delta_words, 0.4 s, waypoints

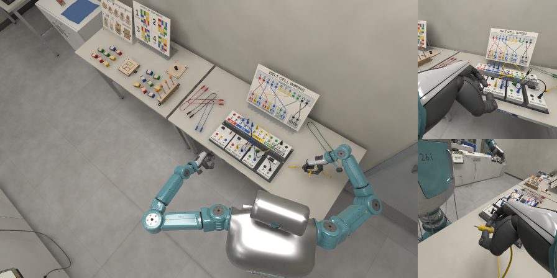R 392 1388 359, -14 89 -43, -94 2 34, 1, tips 18 35 106, 18 57 108, 6 45 63. L -139 1324 428, 70 71 -5, -8 0 -100, 9, tips 18 -30 106, 18 -64 107, 6 -44 74. Base. Camera 2387, -12 91 39, 99 13 0

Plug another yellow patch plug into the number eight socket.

R left 56 up 36 away 95 tipaway 18 cw 6 tipright 8 close 1t501509496i502491495m500500501 L right 0 open 1t500500500i500500500m500500500 B500500500
